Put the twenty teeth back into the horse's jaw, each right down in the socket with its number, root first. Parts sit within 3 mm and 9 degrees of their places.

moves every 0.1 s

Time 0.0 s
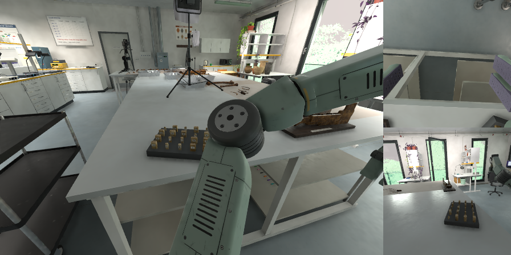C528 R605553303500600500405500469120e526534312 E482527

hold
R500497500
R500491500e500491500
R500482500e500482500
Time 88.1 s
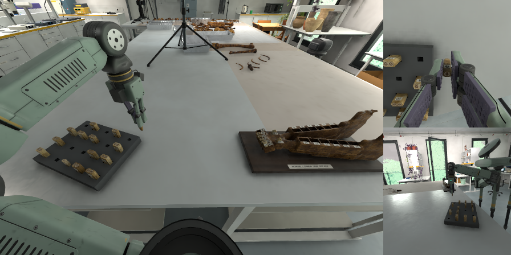C544 R457580346505600501595495469011e421547266 E499543

R555490498499495492500
R555490498499495491500
R557491498499494491500
R557492498499494491500
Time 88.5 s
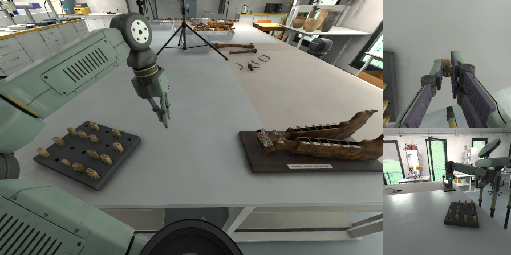C544 R483576345518598500596483478011e424544272 E499543

R557493498499495491500
R556494498499495491500e507503522
R556495498499494491500e507510528
R557496498498494491500
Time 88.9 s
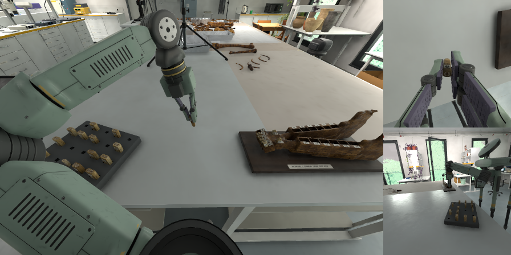C544 R506574344529596501595471486011e428544281 E499543

R558497498498495491500e511508530
R556498498498495491500e512511531
R557500498499495491500e514508529
R557501498498495491500
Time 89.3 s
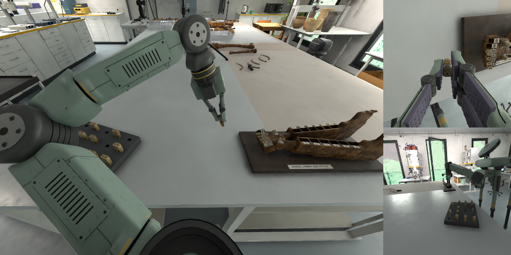C544 R530573343540592500591460493011e434547294 E499543

R556501498498495492500
R553502498498495492500
R550505498498496493500
R538509499499497495500e516507521
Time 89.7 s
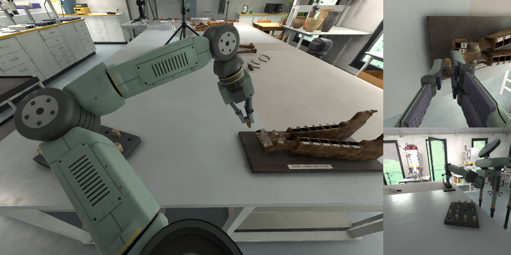C544 R551575342549587500587451501011e442544303 E499543

R527511500e512516521
R514509501e506514514
hold
hold
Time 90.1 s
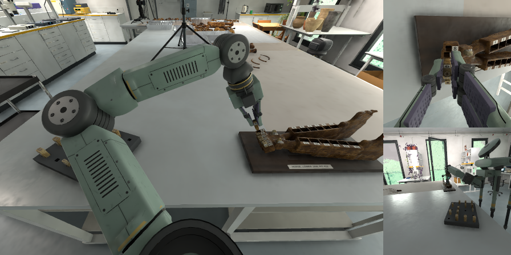C544 R556577342550587501587450501011e445549309 E499543

hold
hold
hold
R504506500
R507513500500500499500
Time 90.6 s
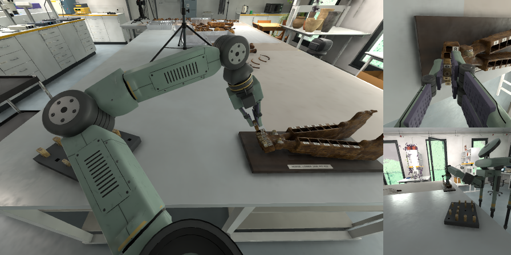C544 R557578342550587501587450501011e445549309 E499543

R508515499
R507512500
R506509500
R506509500
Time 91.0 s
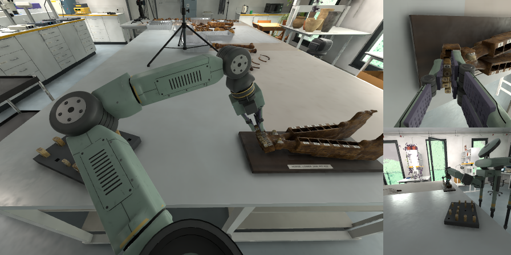C544 R560584342550586500586450501011e446551310 E499543

R506510500
R506512500
R506511500
R505509500
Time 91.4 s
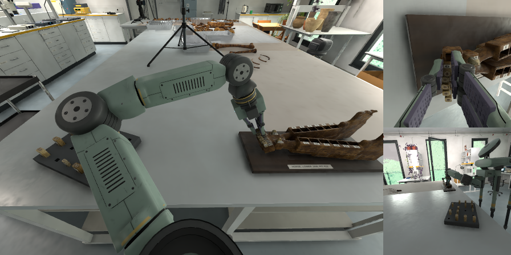C544 R562588342551586500586449501011e447551312 E499543

R504506500
R502504500
hold
hold
R501501500500500500515
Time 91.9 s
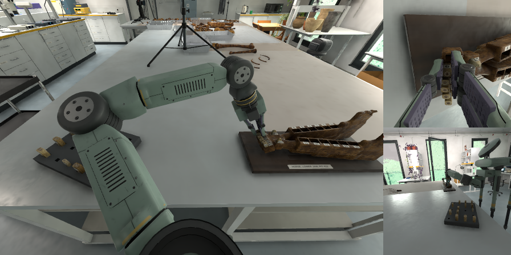C544 R563589342551586501586449501011e448552313 E499543

hold
hold
hold
hold
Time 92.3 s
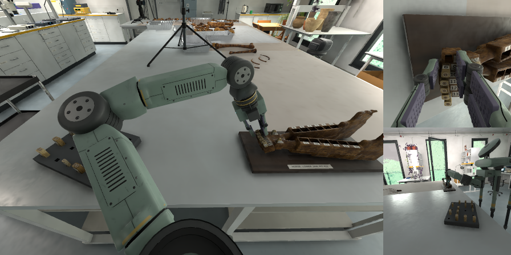C544 R563590342551586501586449501026e448552313 E499543

hold
R496495500
R490485500
R481479499500501501500
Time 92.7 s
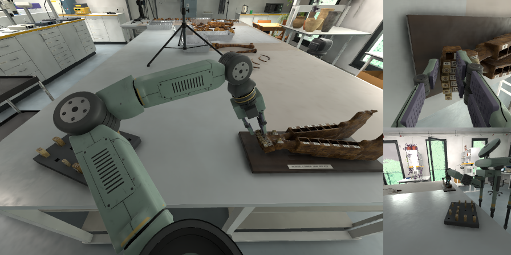C544 R561586342551586501586449501026e447551311 E499543

R471481497500501502500
R460487495501502503500
R450492493501503504500
R446496492502503505500
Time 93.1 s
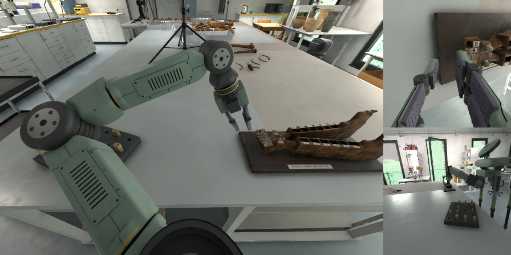C544 R543581340547588501588453498026e438551303 E499543

R444499491501503506500
R444501491501504507500
R444501491501504507500e477513470
R443502491501504506500
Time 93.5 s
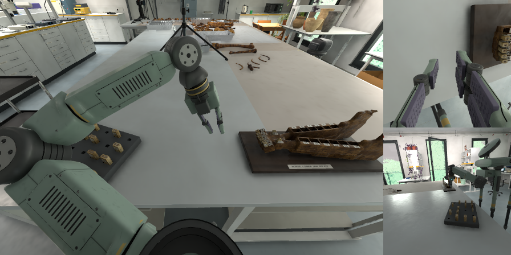C544 R520580336539592501592461492026e427555289 E499543

R444502492501504506500
R444502492501504506500
R443502491501504507500
R443502491501504507500
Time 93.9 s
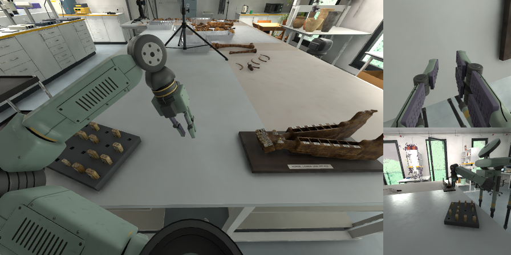C544 R497581332532595501594468487026e420561276 E499543

R444502492501504506500e491493461
R443502492500504506500e493480451
R444502491500504507500e498474452
R444503491501504507500e500481457
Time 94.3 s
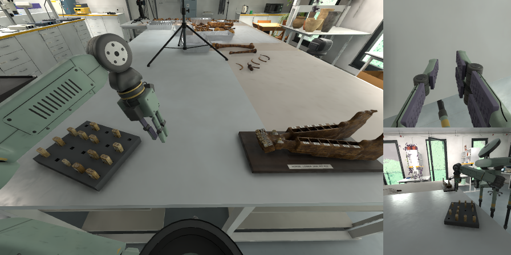C544 R474582329524597500595476481026e417556258 E499543

R444503492501504506500e502485462
R443503492501503506500e503488467
R443503491500503506500e501496473
R444503491500504506500e503494476
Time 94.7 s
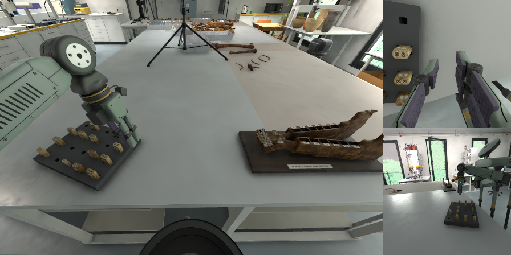C544 R451583325517599500596483476026e417552244 E499543

R443504491500504507500e505490477
R444503491501504507500e503496481
R444503492501504507500e500503487
R443504492500504506500e500504489
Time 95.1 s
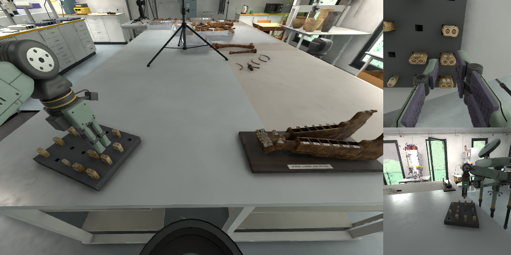C544 R428585322509600500595492470026e418551236 E499543

R445504492500504506500e505491489
R445505492500503506500e505491490
R448507492500503506500e502498494
R458511494500502504500e498507497
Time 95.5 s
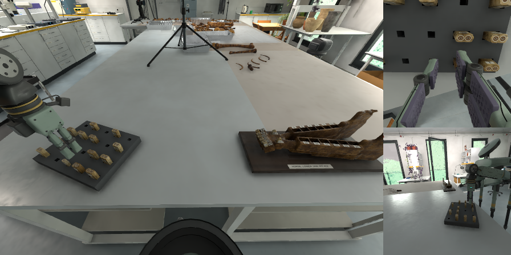C544 R406587318502600499594498466026e420549232 E499543

R472515497500502503500e498507497
R484513499e498507498
R494507500
hold
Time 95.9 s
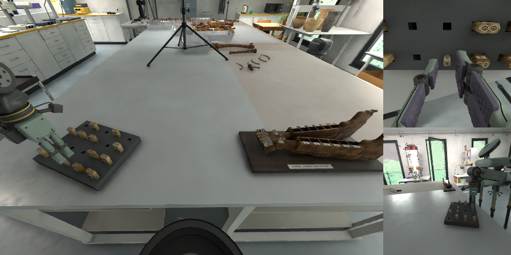C544 R400591317500600499593500464026e419552232 E499543

hold
R500509501501499500500
R500517501
R500519500
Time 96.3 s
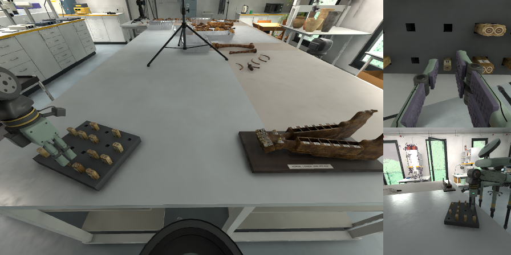C544 R400595317500600500594500465026e418554231 E499543

R501515500
R500509500
R500505500
hold
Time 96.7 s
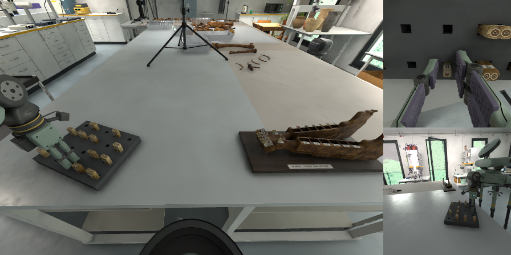C544 R400599317500600500594500465026e418556231 E499543

R500501500
R500500500500500500482
hold
hold
hold
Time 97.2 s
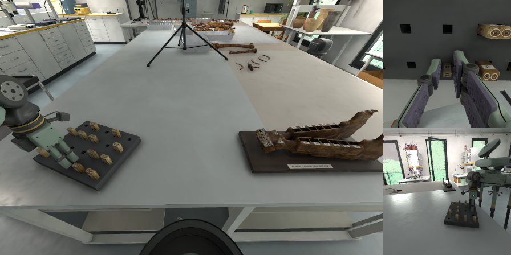C544 R400599317500600500594500465014e418556230 E499543

hold
hold
hold
R500500500500500500496
R500499500
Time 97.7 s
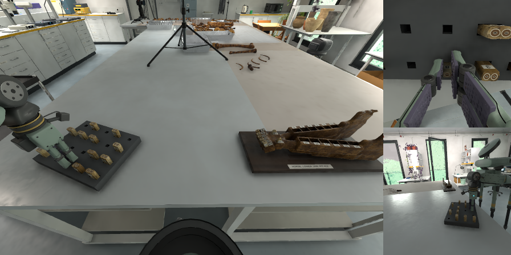C544 R400599317500600500594500465011e418556230 E499543

R500493500
R500486500
R500476500
R500470500
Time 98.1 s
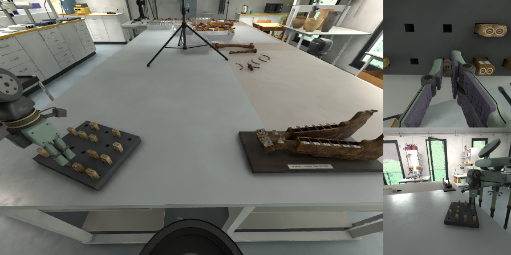C544 R400594317500600500594500465011e418553231 E499543

R500470500
R500474500
R500485500
hold
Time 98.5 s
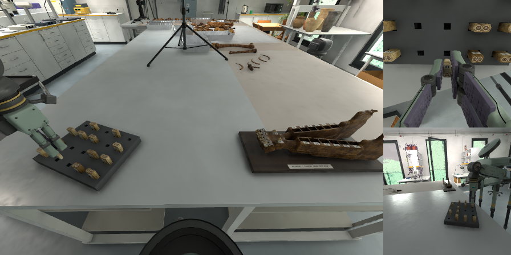C544 R400583317500600500594500465011e420548233 E499543

hold
hold
R514498503
R530495506500499499500
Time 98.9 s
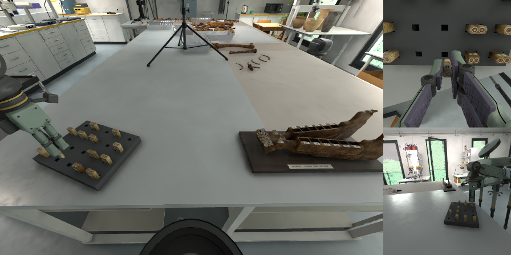C544 R404583318500600500594500465011e420548233 E499543

R545492509500497497500
R553492509500496494500
R557492510500496493500
R559492510500496493500
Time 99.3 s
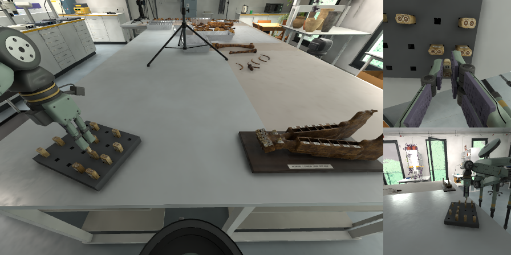C544 R425579322507600501595494470011e421545235 E499543

R560491511499496493500e500495514
R560492511499496493500e498499518
R558493511499496493500e497502520
R560494511500496493500
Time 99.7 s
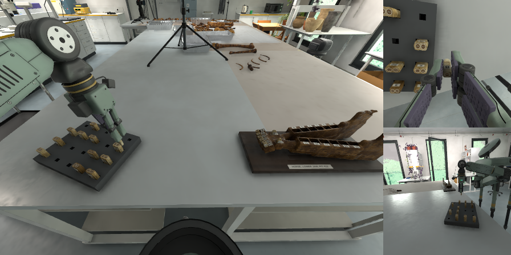C544 R446577326514599500596486475011e421544241 E499543

R560494511500496493500
R561494511499496493500e499503529
R560494511499495493500e499505532
R559496512499496493500
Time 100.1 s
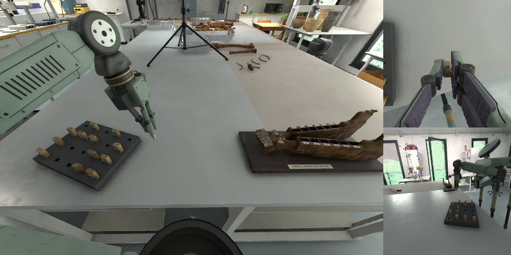C544 R474574331523597500596477482011e421543252 E499543

R559496511499496493500e503500531
R559497511499496493500e504505537
R560497511499496493500e504510542
R559498511499496493500e507509543
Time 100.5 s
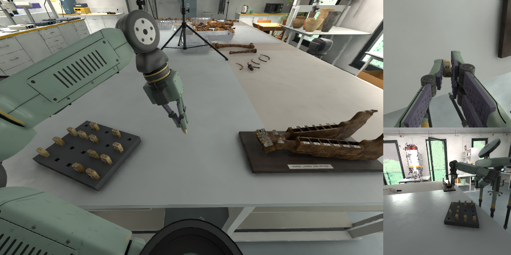C544 R498573335532595500594468488011e423544267 E499543

R559499511499496493500e511504540
R560500512499496493500e514508544
R559500511499496493500e517505542
R558499511499496493500e520498537
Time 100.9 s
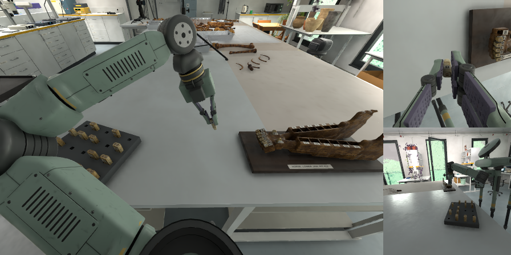C544 R523573339540591500591460494011e429546285 E499543

R560499511499496493500e524500539
R559500512499496494500e526507542
R556503511499496494500e526505537
R554506510499496494500
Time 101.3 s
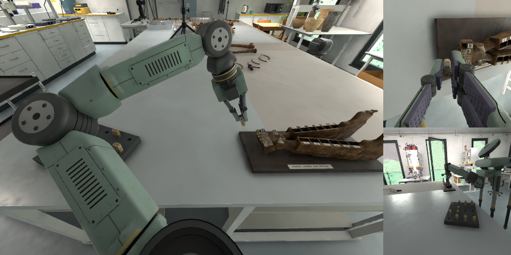C544 R546573343547588500588453500011e440546302 E499543

R542509507
R530511505
R514508503
hold
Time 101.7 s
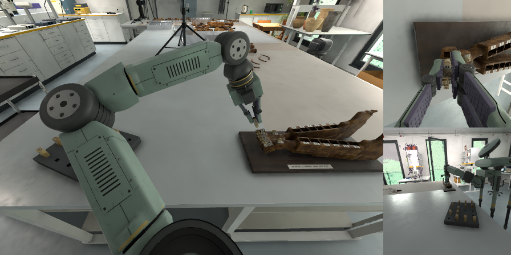C544 R557577345549587500587451501011e447545308 E499543

R500500501500500499500
hold
R500501500
R503507500
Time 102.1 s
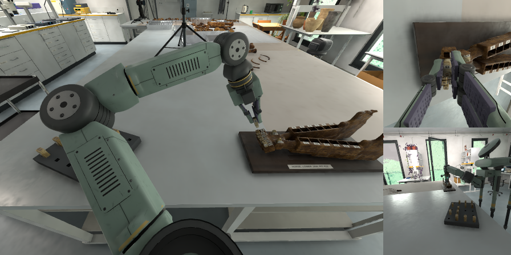C544 R557577345550587500587450501011e447546309 E499543

R507513500500500499500
R509515501
R507513501
R505509500
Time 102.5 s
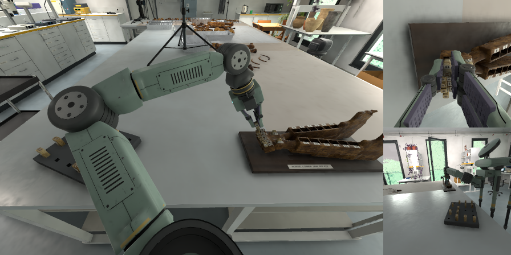C544 R560583346551586500586449501011e448547310 E499543

R505508499
R506510500
R507512501
R506511500
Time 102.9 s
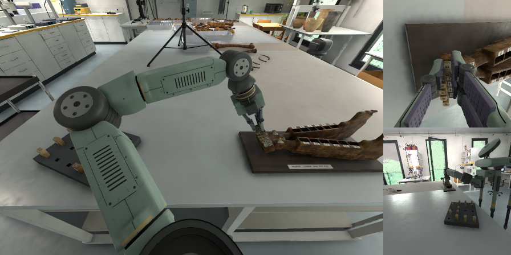C544 R563587346551586500586449501011e449548312 E499543

R505509500
R503505500
R502503500
R502503500
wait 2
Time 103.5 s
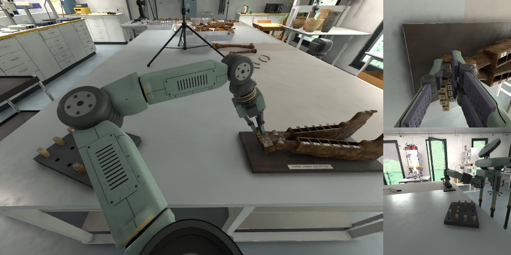C544 R564589346551586500586449501011e450549313 E499543

R501503500500500500515
hold
hold
hold
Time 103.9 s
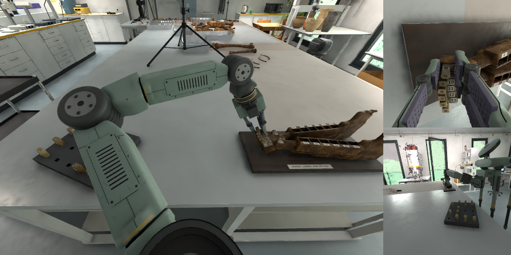C544 R564589346551586500586449501025e450549313 E499543

hold
hold
R497494500
R490484500
